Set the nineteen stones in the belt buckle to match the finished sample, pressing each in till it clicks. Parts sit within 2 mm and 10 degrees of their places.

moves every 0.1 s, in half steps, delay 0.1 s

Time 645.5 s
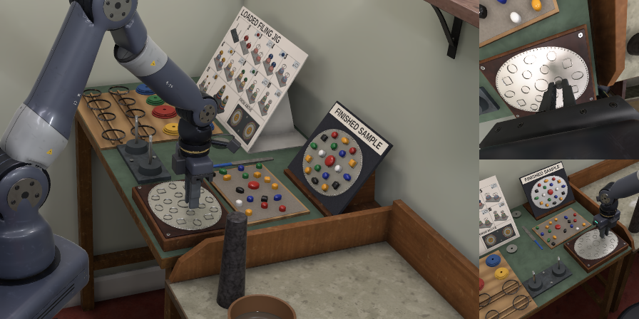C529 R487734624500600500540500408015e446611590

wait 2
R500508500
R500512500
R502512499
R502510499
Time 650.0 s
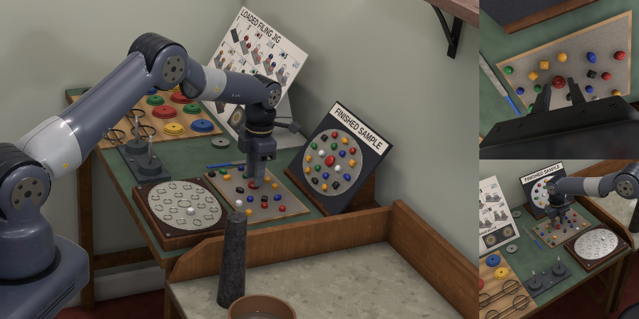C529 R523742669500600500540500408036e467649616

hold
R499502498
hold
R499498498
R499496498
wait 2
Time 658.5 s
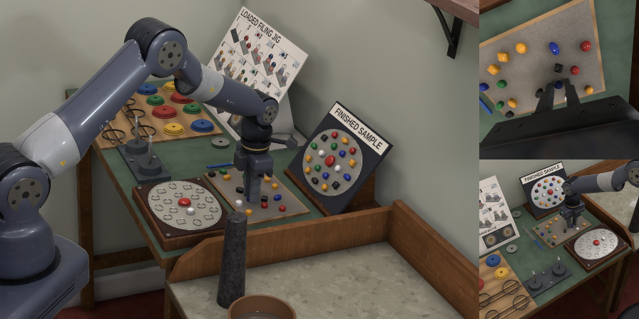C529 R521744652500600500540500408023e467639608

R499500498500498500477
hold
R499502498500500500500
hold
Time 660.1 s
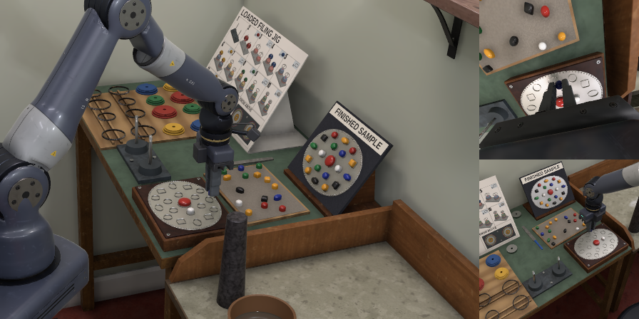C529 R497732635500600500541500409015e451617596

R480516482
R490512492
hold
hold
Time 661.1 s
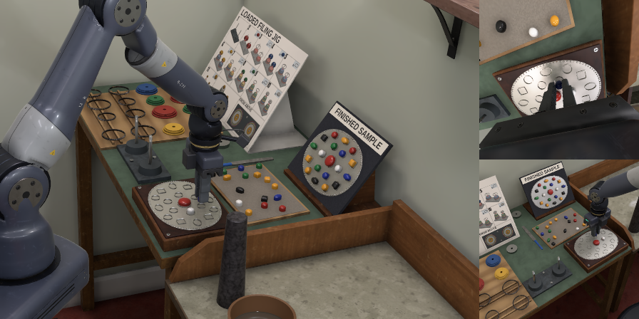C529 R493735632500600500541500409015e449615595

hold
R502514499
R502520499
R499522498
R499520498
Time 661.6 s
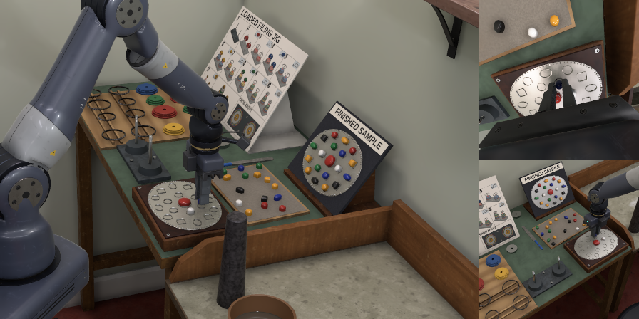C529 R493736632500600500541500409015e450616595

R499520498
R499516498
R499516498
hold
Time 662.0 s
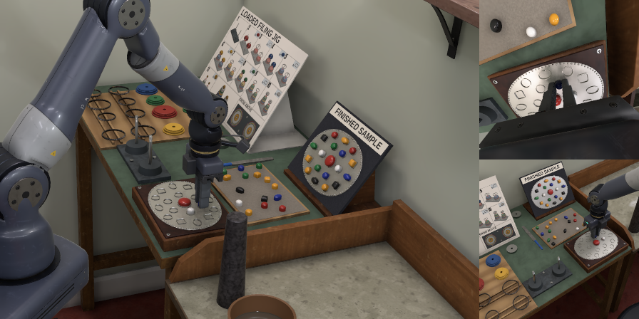C529 R493738632500600500541500409015e451617596

hold
R499514498
R500510500500500500515
R500510500500500500506
hold
R499506498
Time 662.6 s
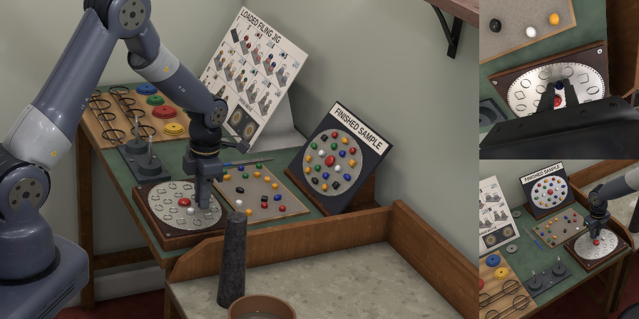C529 R493738632500600500541500409021e451617596

R499502498
R499492498
R502482503
R515486528
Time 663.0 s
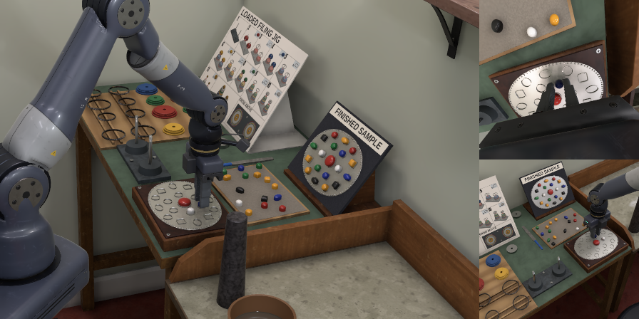C529 R493736632500600500541500409021e450616596

R529496558
R539504579
R546506589500500500503
R548510593
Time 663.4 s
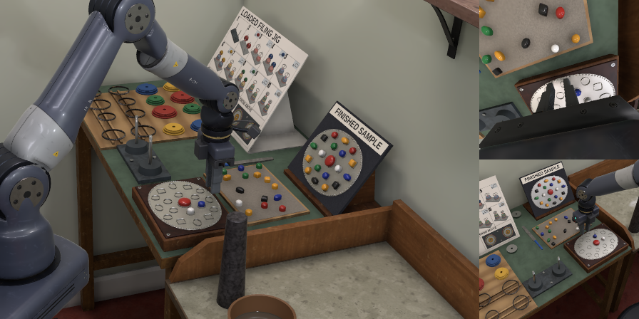C529 R500734645500600500541500409021e452620600

R547514595
R549518594
R547522591
R542528582
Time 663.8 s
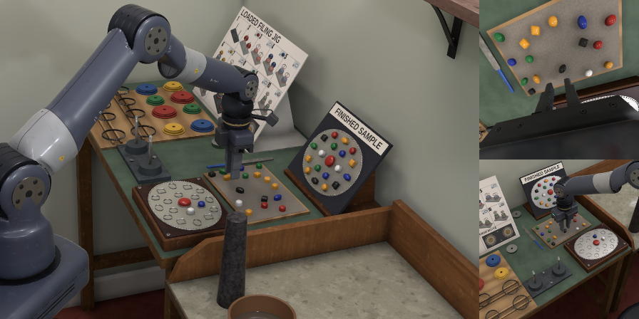C529 R511736666500600499540500409024e459634612

R536530570
R525522548
R514518527
R506510510
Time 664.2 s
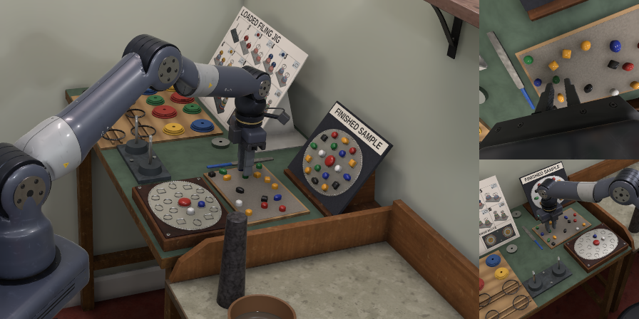C529 R518741679500600499540500408024e464652621

R502504503
hold
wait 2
R499500498
R499498498
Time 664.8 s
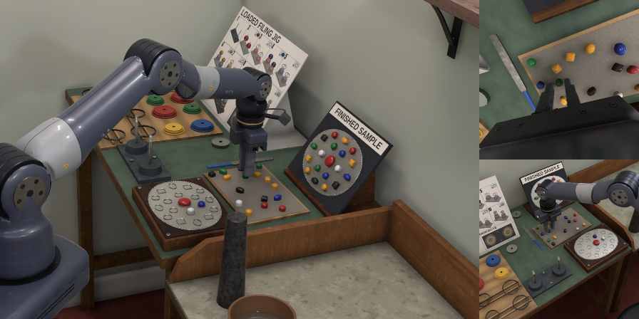C529 R518742680500600500540500408024e465655622

R499494498
hold
hold
hold
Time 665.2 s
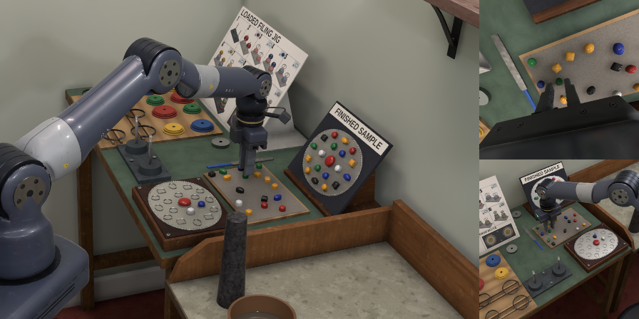C529 R518741680500600500540500408024e464654622

R499510498
R499520498
R499518498
R499510498
R499504498
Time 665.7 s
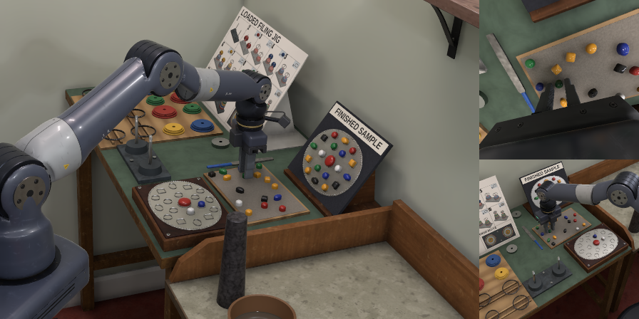C529 R518744680500600500540500408024e465655622

hold
R499500498500500500477
hold
hold
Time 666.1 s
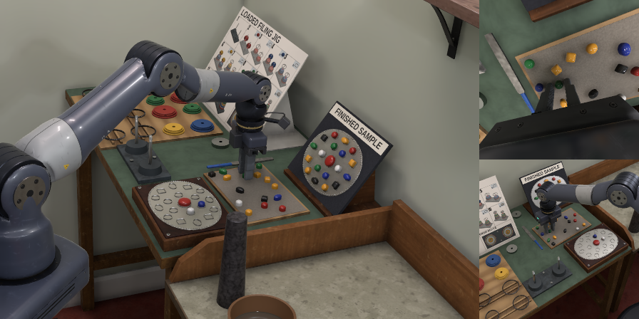C529 R518744680500600500540500408020e465656622

hold
R499498498
R499486498
R497472495
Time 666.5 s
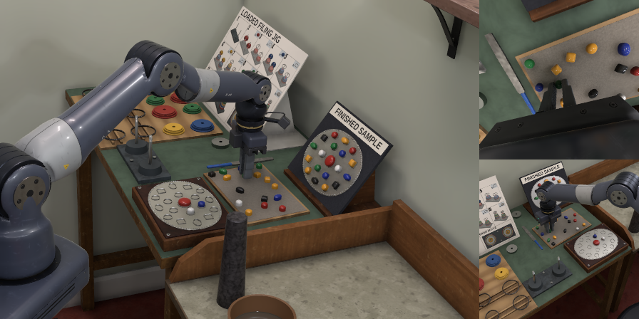C529 R518744680500600500540500408014e465656622

R485464479
R469466458
R454468437
R447474425
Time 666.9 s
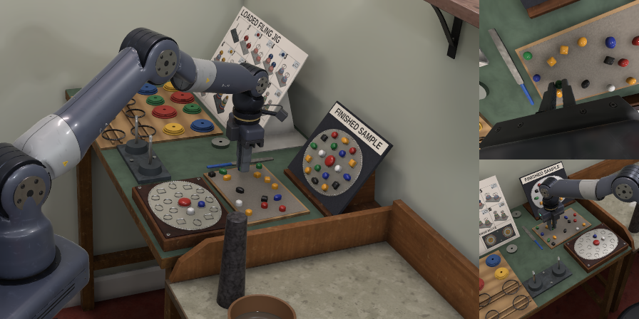C529 R515737676500600500540500408014e462646619

R441480419
R441488419
R441494419
R442498421
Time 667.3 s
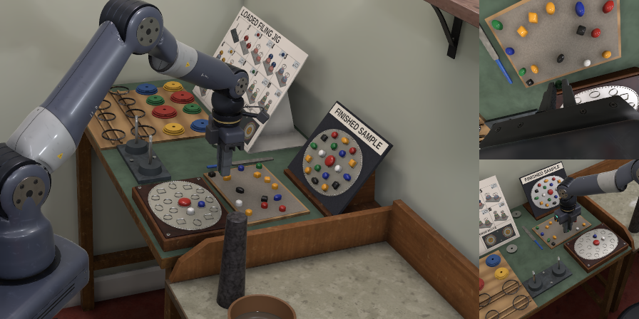C529 R503733659501600500540500409015e454628609

R446502428
R455504439
R469512458
R483518476
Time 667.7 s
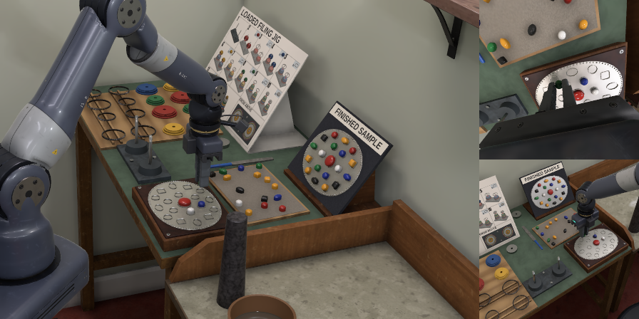C529 R491732644500600500540500409015e448617600

R494514490
hold
R499506498
hold
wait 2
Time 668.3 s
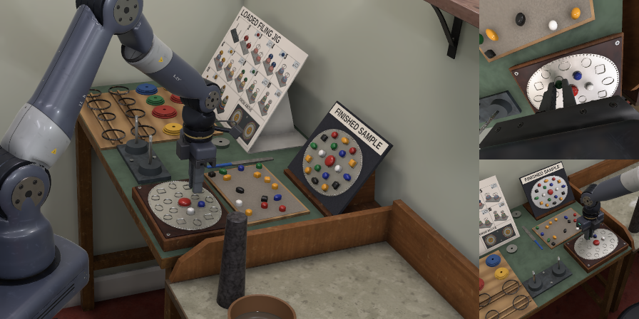C529 R489734641500600500540500409015e447616599

R500508500
R500512500
hold
hold
hold
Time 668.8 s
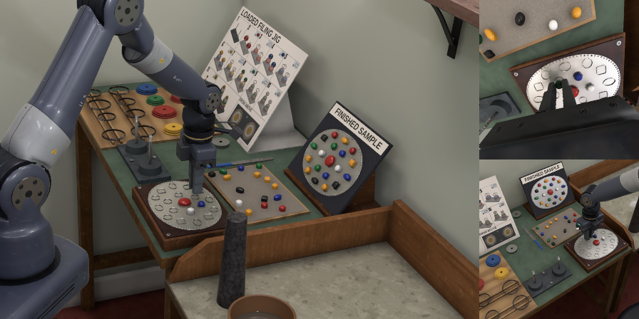C529 R489735641500600500540500409015e447617599

R499514498
R499520498
R499522498
R499520498
R499520498
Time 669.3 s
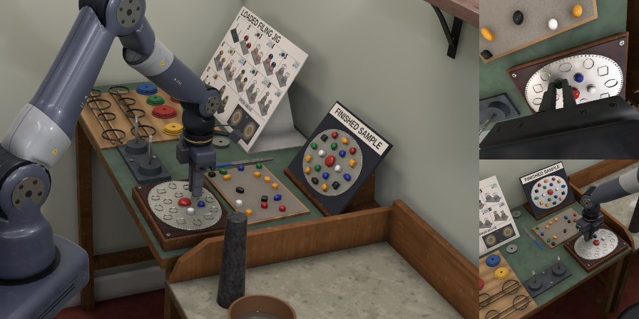C529 R489737641500600500540500409015e448618600

R499516498
R499516498
hold
hold
R499514498
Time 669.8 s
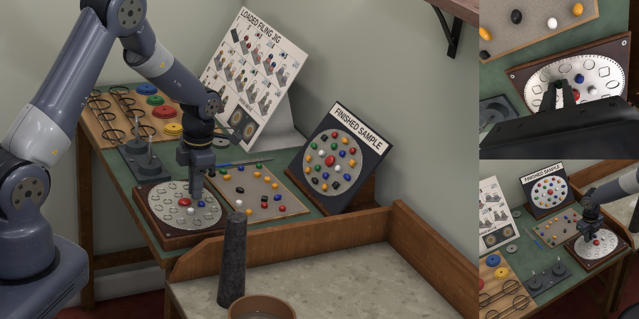C529 R489738641500600500540500409015e449618601

R499510498500500500514
R499510498500500500506
hold
hold
R499504498
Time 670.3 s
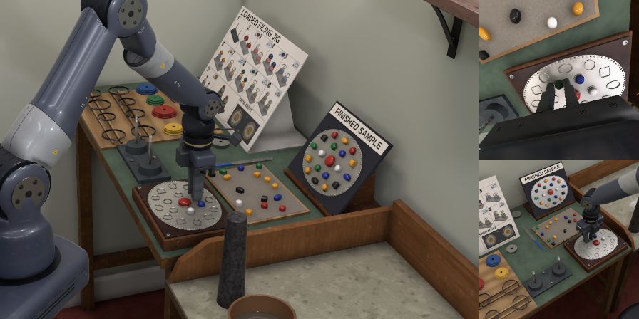C529 R489738641500600500540500408021e449618601

R499492498
R504482500
R530484507
R558494514
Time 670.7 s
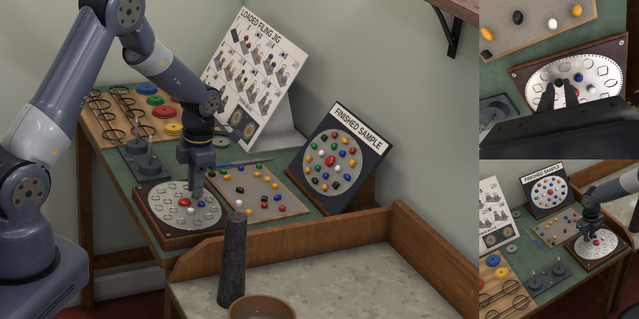C529 R489736641500600500540500409021e448617600

R582506518
R593512520500500500503
R582524518
R565536514
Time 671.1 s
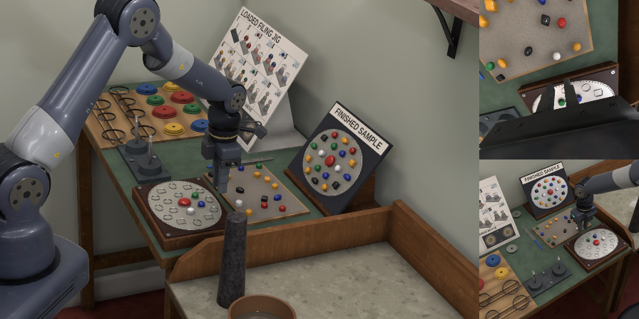C529 R505735645500600500540500408024e456624602

R539540506
R515532502
R503520501
hold
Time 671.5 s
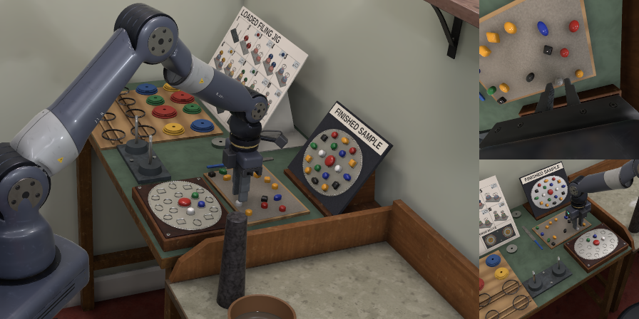C529 R514741647500600500540500409024e463632605

hold
hold
hold
R499500498
R498500497
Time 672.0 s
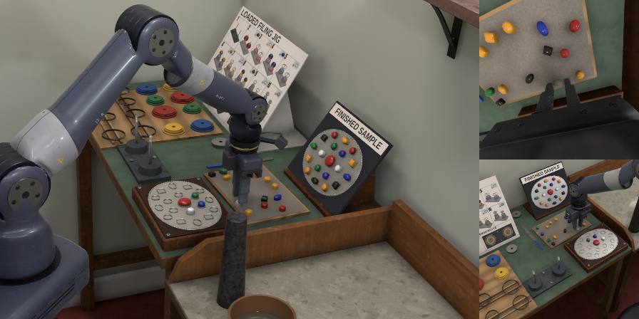C529 R515741647500600500540500409024e463632605

hold
hold
hold
hold
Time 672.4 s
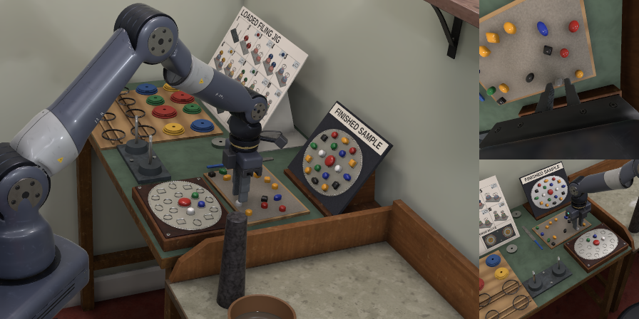C529 R514741647500600500540500409024e463631605

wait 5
R499508498
R499510498
hold
hold
R497516499
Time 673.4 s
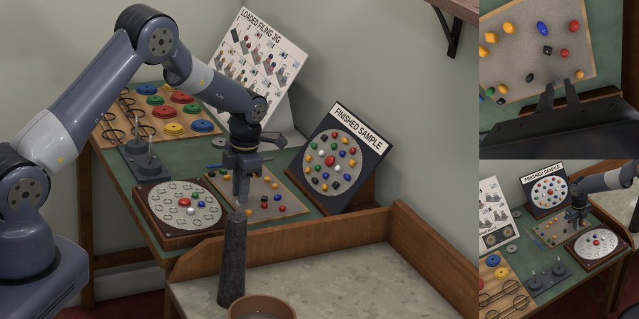C529 R514741647500600500540500409024e463632605

R496524500
R497522499
R499514498
hold
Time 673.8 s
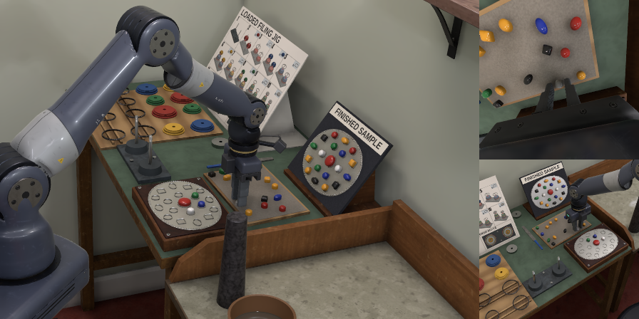C529 R514744647500600500540500409024e464633605

R499504498
hold
R500500500500500500477
hold
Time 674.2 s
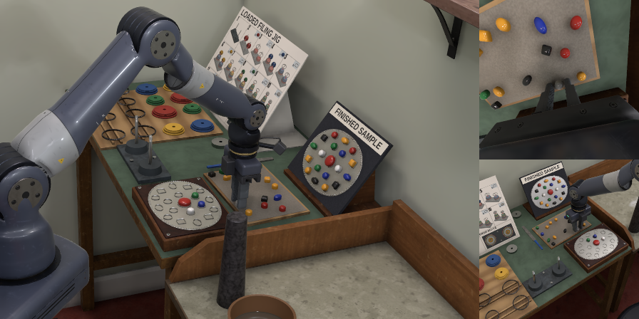C529 R514745647500600500540500409024e464633606

hold
hold
R499504498
R499490498
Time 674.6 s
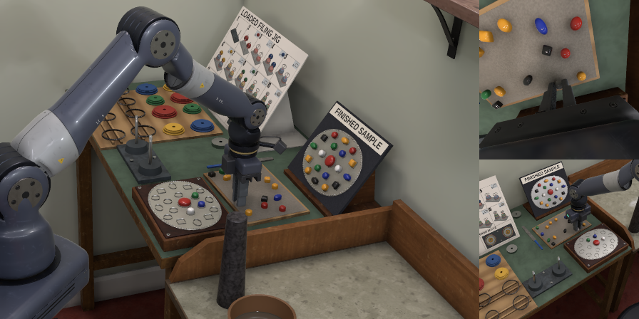C529 R514744647500600500540500409014e464633606

R496474498
R483460496
R466450495
R438460491
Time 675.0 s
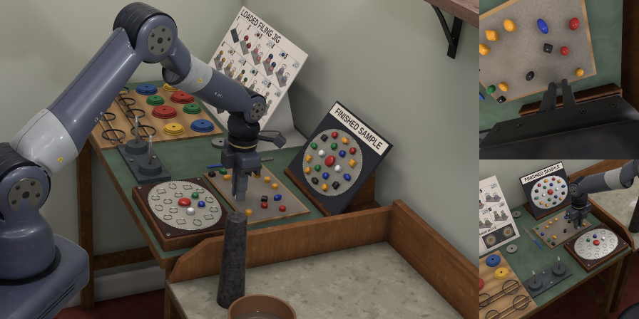C529 R513739647500600500540500408014e461630604

R414478487
R403492484
R403498484
R412508486
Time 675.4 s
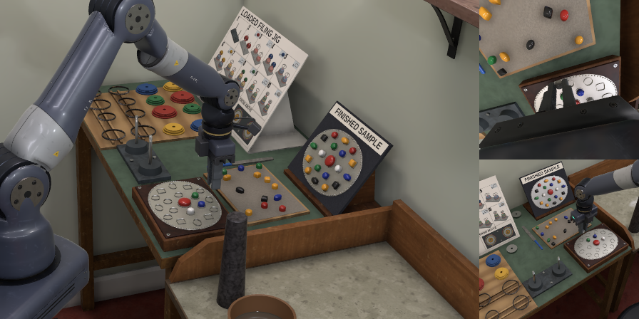C529 R496733645501600500540500409014e450619601

R427512489
R450514491
R471516495
hold
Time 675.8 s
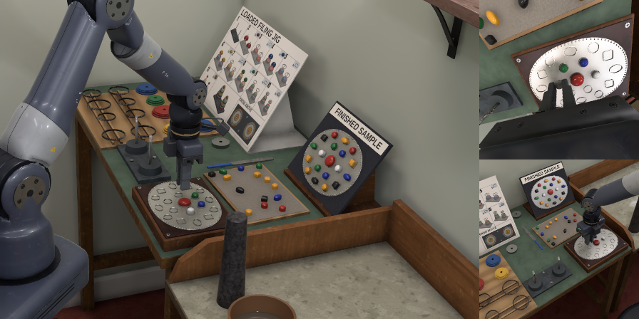C529 R481734642500600500540500409014e443614599

R497510499
hold
hold
R501512497
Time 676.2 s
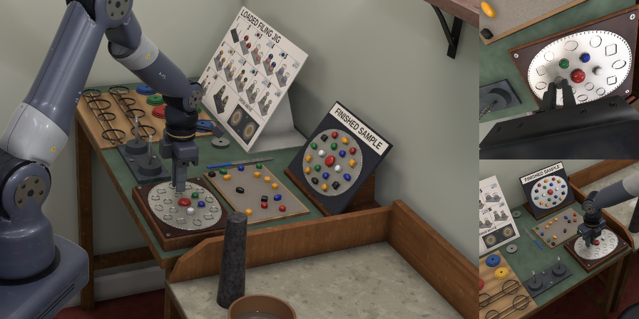C529 R479735642500600500540500409014e442614600

R501520497
R499524498
R499522498
R499518498
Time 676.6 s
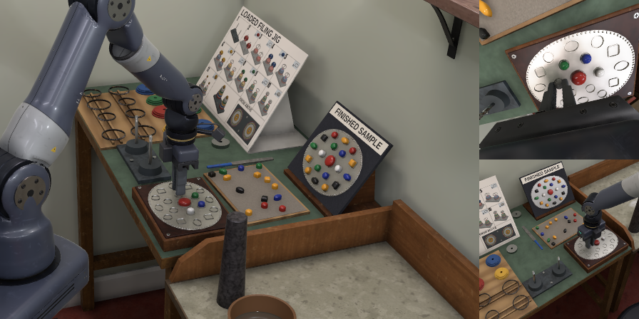C529 R479737642500600500540500409014e443615601

R499516498
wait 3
R499512498
R499510498500500500514
R499510498500500500506
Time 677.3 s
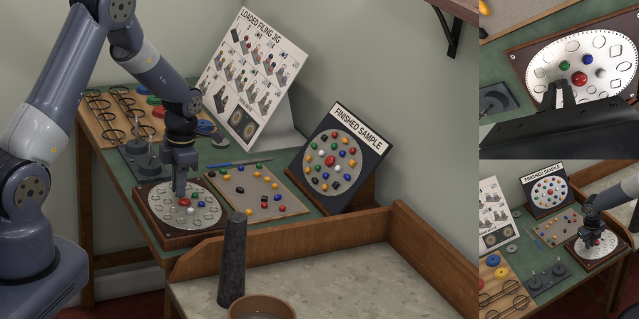C529 R479738642500600500540500409014e444616601

hold
hold
R500504500
R500492500
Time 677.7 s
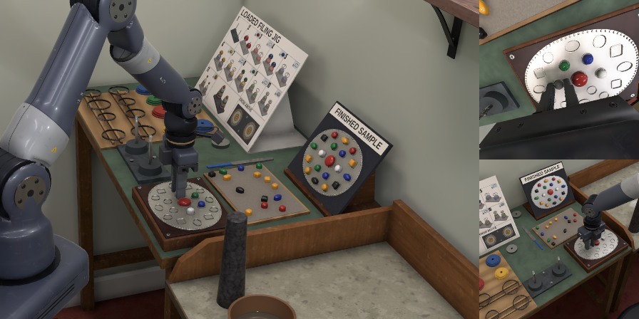C529 R479738642500600500541500409021e444616601

R502480503
R519484519501500497500
R537494541502500496500
R553504559501500494500
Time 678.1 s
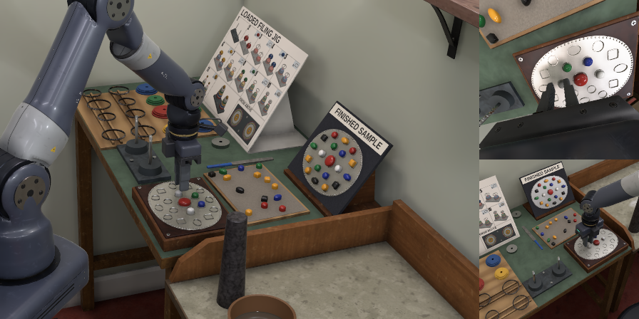C529 R482734645501600501541500409020e443615600

R563506567503500493503
R565506570503500493500
R567506571503500493500
R567510574503500493500
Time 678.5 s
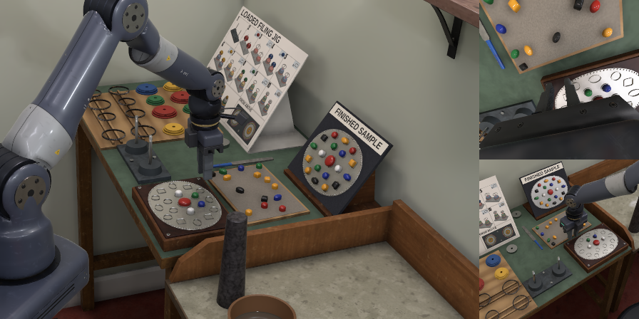C529 R495734660506600502540500409023e448623607

R566512572504500495500
R566514572503500493500
R565516570505500492500
R565516570505500492500
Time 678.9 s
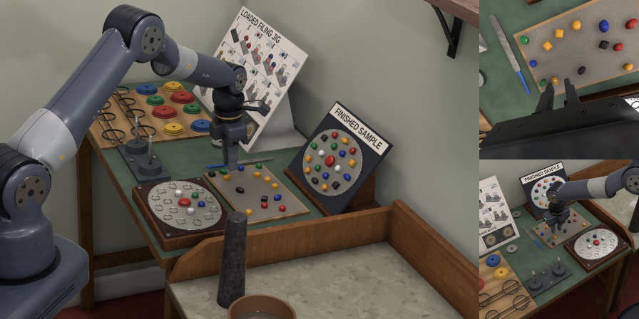C529 R510736676510599503540499408023e456636616

R563516567505500492500
R556520560503500493500
R546520552503500493500
R532518537504500495500
